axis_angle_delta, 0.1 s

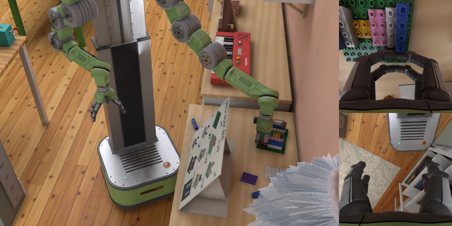R 156 -167 782, 1 0 -100, 0 100 0, 126, tips 18 -74 147, 18 74 147, -18 74 147, -18 -74 147. L 562 444 744, 2 2 -100, 77 -64 0, 0, tips 18 6 127, 18 -4 128, -18 -5 130, -18 5 130. Base. Camera 1611 -382 2109, -69 25 -68, 36 93 -2

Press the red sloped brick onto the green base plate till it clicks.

right position: 0.1 0.1 0.0; rotation: -0.52 0.85 -0.03 0.3; thumb: 0.0 0.0 0.0; index: 0.0 0.0 0.0; ring: 0.0 0.0 0.0
left position: -0.5 -0.2 -1.4; rotation: -0.62 0.78 -0.07 1.5; thumb: 0.0 -1.8 -1.2; index: 0.0 2.7 -2.1; middle: 0.0 2.9 -2.6; ring: 0.0 -2.8 -2.6
base: 0.0 0.0 0.0
